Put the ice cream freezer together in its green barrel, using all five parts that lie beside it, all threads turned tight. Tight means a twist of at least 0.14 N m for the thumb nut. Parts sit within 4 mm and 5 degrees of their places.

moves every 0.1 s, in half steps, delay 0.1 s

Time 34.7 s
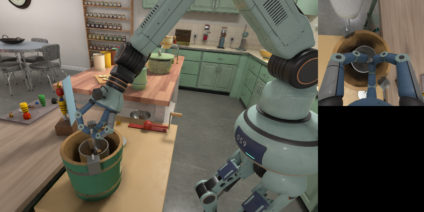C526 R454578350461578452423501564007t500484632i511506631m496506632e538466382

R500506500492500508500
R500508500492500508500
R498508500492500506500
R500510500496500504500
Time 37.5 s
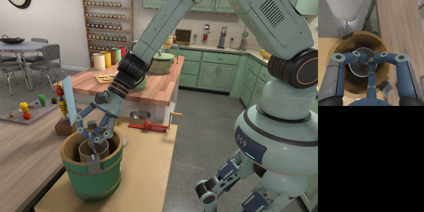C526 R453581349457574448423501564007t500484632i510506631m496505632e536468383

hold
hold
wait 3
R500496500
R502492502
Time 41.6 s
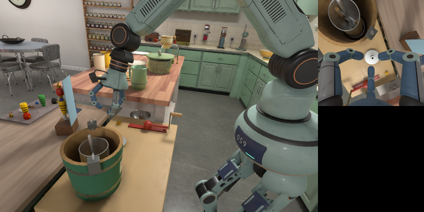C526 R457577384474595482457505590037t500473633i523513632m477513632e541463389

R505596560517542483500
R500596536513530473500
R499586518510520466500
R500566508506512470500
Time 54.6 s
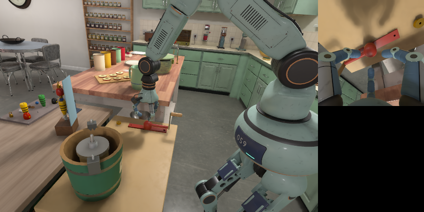C526 R491608428500600500465500594054t500465636i530518636m470517636e534474408

R502550500
R500534500
R500522500
hold
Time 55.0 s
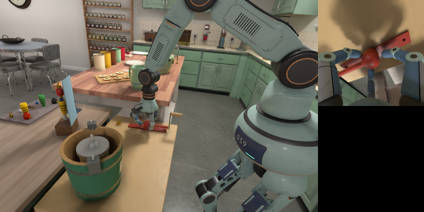C526 R491619428500600500465500594054t500465636i530518636m470517636e530481410

hold
hold
hold
Rt500505497i495497497m505497497
hold
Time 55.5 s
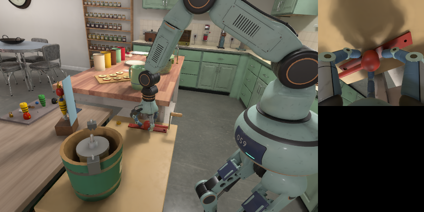C526 R491620428500600500465500594053t500466636i530518636m470517635e529482410

hold
Ri497498499m504497499
Ri495497500m505497500
Rt500501500i495497500
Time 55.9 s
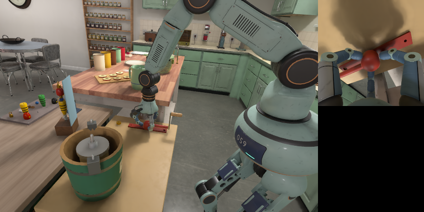C526 R491620428500600500465500594041t500470633i525514633m476514633e530482410

Rt500497501i495497500m501500500
Rt500501499i494497497m506497497
Rt500510495i484491489m516491490
Rt500518490i478488481m523487482
Rt500518491i476487481m524487481
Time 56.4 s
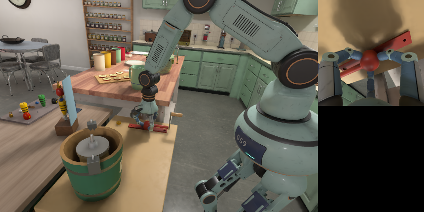C526 R491621428500600500465500594036t500471632i521511632m479512632e529482410

Rt500518490i476487480m524487481
Ri476487481
hold
hold
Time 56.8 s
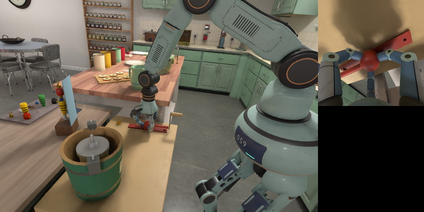C526 R491621428500600500465500594035t500472632i521511632m479512631e529483410

hold
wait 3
R498478498
R498456496500496500500
R495430488500486500500
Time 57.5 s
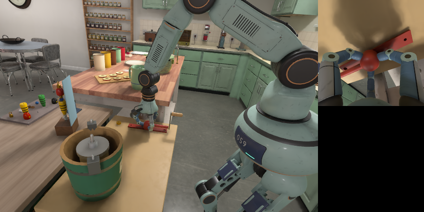C526 R491619428500600500465500594034t500472632i520511631m479511631e530481410

R487408475500472500500t500518489i477488483
R474392453500456498500
R467396434500444496500
R460408424500434496500
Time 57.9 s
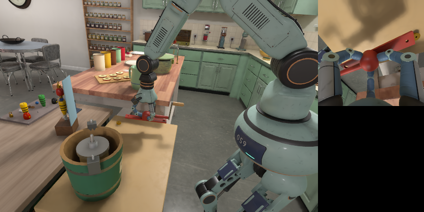C526 R488602423500600500447500585034t500472632i520511631m479511632e537469404

R458420420500430496500
R458430416500428496500
R458438414500428496500
R458446416502426498500
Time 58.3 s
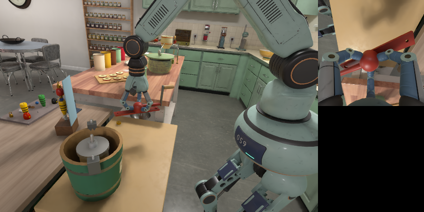C526 R480584405502600501412501548034t500472632i520511631m479511632e541462393

R456450416502426498500
R456452414502428498500
R456456412502428498500
R453460406502428498500
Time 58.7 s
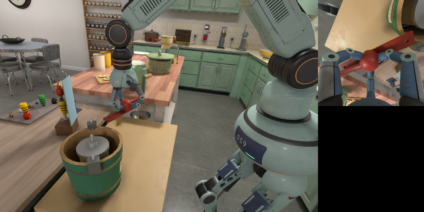C526 R470573387502600504400502494034t500472632i520511631m479511632e541462384

R449462399502430500500
R447464391502432500500
R449472393502440500500t500519488i478488484m525487481
R453488406502456500500
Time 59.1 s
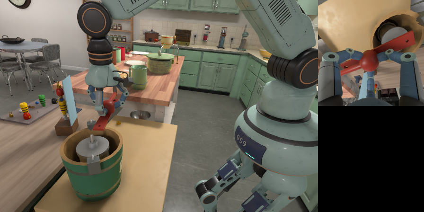C526 R460565365499600506417503444034t500472632i520511631m479511632e538467375

R460502422500470502500
R476516453500482502500
R491522478500492502500
R498514496500498500500
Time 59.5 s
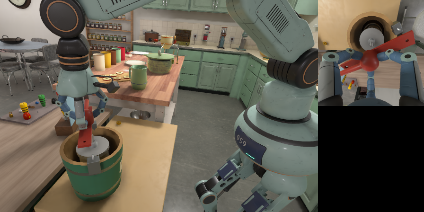C526 R452566348498600506434503425034t500472632i520511631m479512632e533476367

R500502500
hold
hold
R500496502502500502500
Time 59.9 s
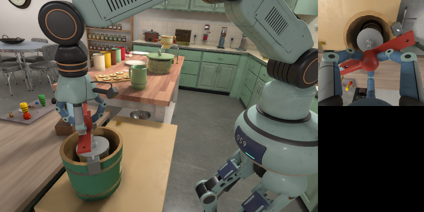C526 R451568347498600506435503424034t500472632i520511631m479512632e532478367

hold
Ri477489485m525487480
hold
hold
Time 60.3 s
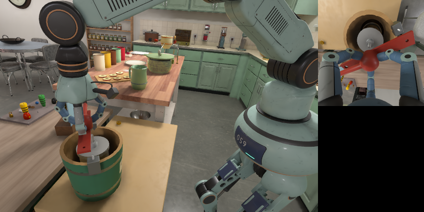C526 R451568348497600507435503424034t500472632i520511631m479512632e532478367

R504498500
R508502502
R510504502
R508504502502498500500
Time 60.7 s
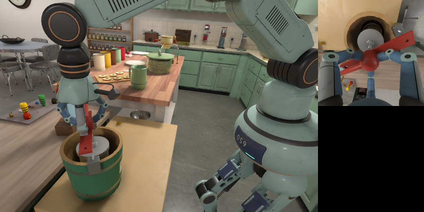C526 R452569348497600507435503424034t500472632i520511631m479512632e532477367

R508504502
R508506502
R508504502
R506504502
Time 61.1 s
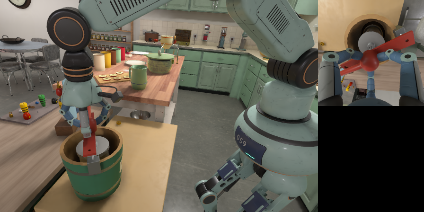C526 R454571348497600507436504424034t500472632i520511631m479512632e533476367

R506506502
R504508502
R502508500
R502508500
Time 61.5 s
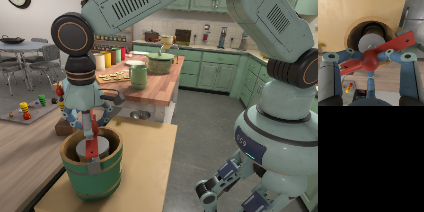C526 R455574349497600507436503424034t500472632i520512631m479512632e533476367

R500508500
R500506500t500518487i478488486
R500508500
R500508500
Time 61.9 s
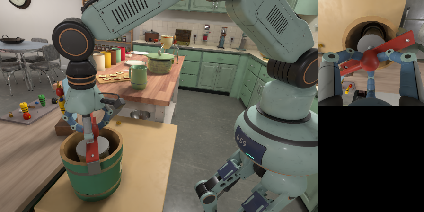C526 R455576349497600507436504424034t500472632i520512631m479512632e532477367

R502508500
R500496500
R500496500
hold
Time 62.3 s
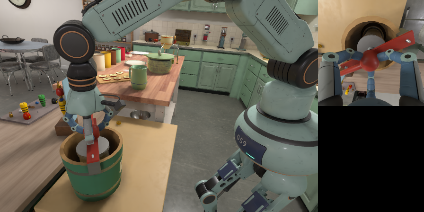C526 R455576349497600507436503424034t500472632i520512631m479512632e532478367

hold
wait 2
R500498500502498500500t500515491i481491489m521488484
R500502500500498500500t500506497i492496497m509495495
Rt500499501i500500501m500500501
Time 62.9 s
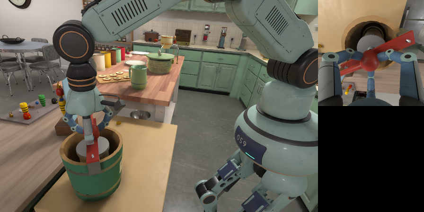C526 R455577349497600507436504423034t500472632i520512631m479512632e532478366

Rt500498503i502501500m498502500
Rt500498504i503502500m497502500
R500498502t500498504
R502480500t500500502m499501500
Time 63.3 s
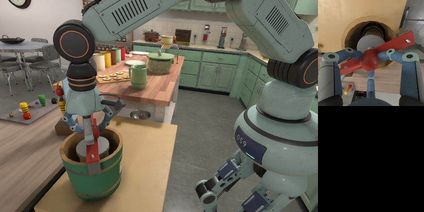C526 R455577349497600507436503423040t500469635i523513632m477513632e532478367

R502460500t500501499
R504440504500498504500t500503495i504502501m496503501
R511430515500496506500t500500496
R530436544498490510500t500498498i504502501
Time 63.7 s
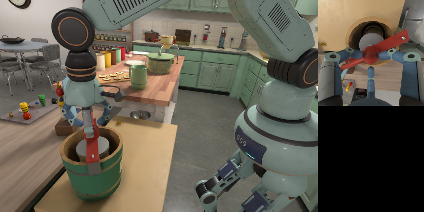C526 R455569349496600507437503423042t500470635i525514632m475514633e535473367

R548456575495482516500t500497500i502501501m498501501
R559478601497474520500
R560496615501468522500t500499501i501501501
R550514621505466522500
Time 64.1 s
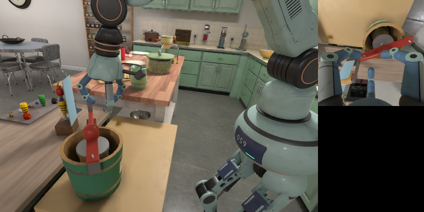C526 R465559367481598502450493414049t500468633i528516634m472517634e553452379

R538526626511462521500
R518538627515462515500
R500546626518462509500
R484556621516466499500
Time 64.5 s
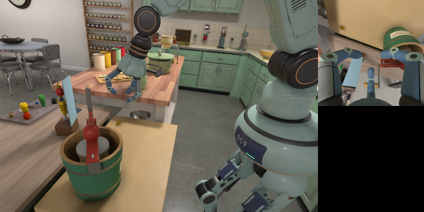C526 R471564391468595502473493404050t500467634i529517634m471517634e557449386

R468560615514470493500
R457568608511476485500
R449574602507482478500
R445586591501490474500
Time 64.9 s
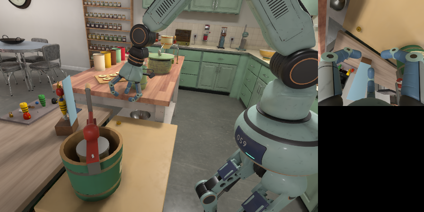C526 R465576416471596504495503400050t500467634i529517634m471517634e545459396

R448592577497498474500
R459596556495500476500
R474592535495500480500
R487574513497500486500
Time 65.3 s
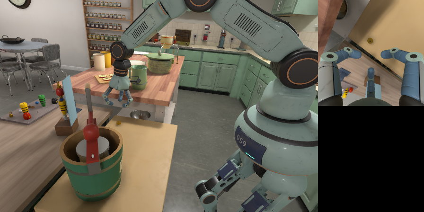C526 R454596433491600502500502400050t500467634i529517634m471517634e528485408

R496550504499502490500
R498524500
R498508500500500500500
R500500498
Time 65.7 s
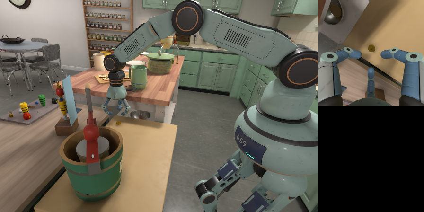C526 R453608434500600500500500400050t500467634i529517634m471517634e523499411

hold
hold
hold
R500512500t500505498i496497498m504497498
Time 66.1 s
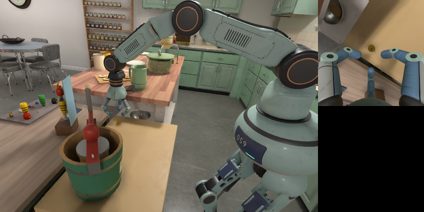C526 R453608434499600500500500400050t500467634i529517634m471517634e523499411

R502528500
R504544498i496498499m504498499
R504554498t500501500i496498500m504498500
R502552498
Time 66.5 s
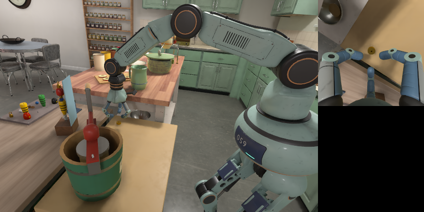C526 R453613434499600500500500400041t500472632i525514632m475514632e522502411

R500542498t500503499i499499499m501499499
R500528500t500508497i494497496m506497496
R500518500t500502499i497498499m503498499
R500508500t500504498i491495496m509495496
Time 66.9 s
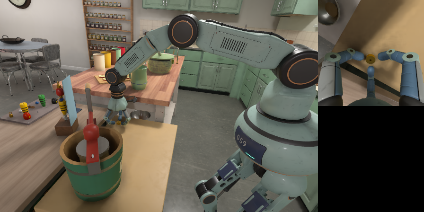C526 R454622434499600500500500400033t500476631i521512631m479512631e520508412

Rt500499501i499499501m501499501
Rt500498502i504502503m496502503
hold
Rt500504501i497499502m503499502
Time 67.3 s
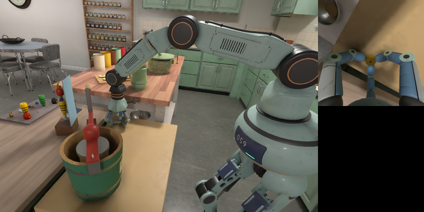C526 R454623434499600500500500400027t500477632i518510631m482510631e520509412

Rt500506500i496498500m504498500
Rt500506500i495497500m505497500
Rt500504500i495497500m505497500
Rt500503500
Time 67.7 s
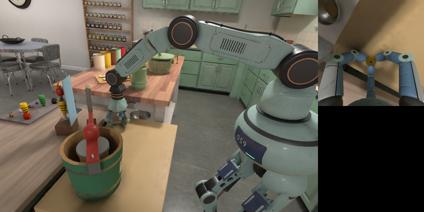C526 R454623434499600500500500400022t500481633i516510633m484510633e520509412

Rt500500499i497498498m503499498
R500502500t500503496i493496494m507496494
Rt500507495i488493491m511493491
Rt500508495i488494491m512493491
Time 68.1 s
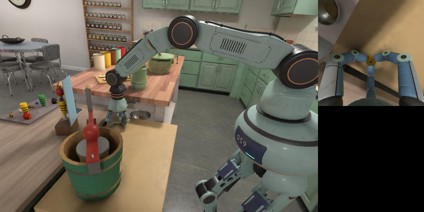C526 R454624434499600500500500400018t500482632i515508632m485508632e520509412

Rm511495493
hold
hold
R500480500500498500500
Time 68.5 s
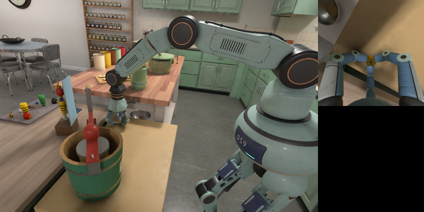C526 R454624434499600500500500400017t500483631i514508632m486507631e520509412

R502458496500496500500
R511432485500490500500
R522416469500482500500
R533406448500470500500
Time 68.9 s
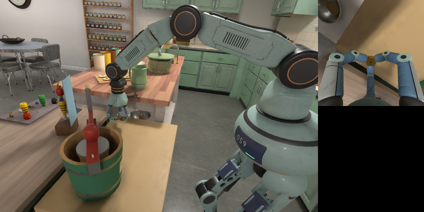C526 R455613432499600500506500400017t500483631i514508632m486507631e522502411

R544410430500462498500
R550418416500456498500
R551426408500450498500
R547432402500446498500
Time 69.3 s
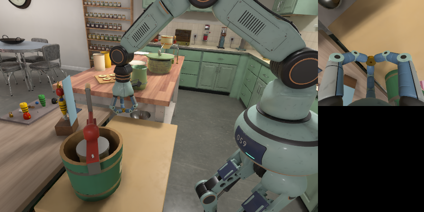C526 R465594416499600500534500406017t500483631i514508632m486507631e529479401

R541436396498442498500
R535442392498438498500i489493492
R530446387500436498500
R520450383500438498500
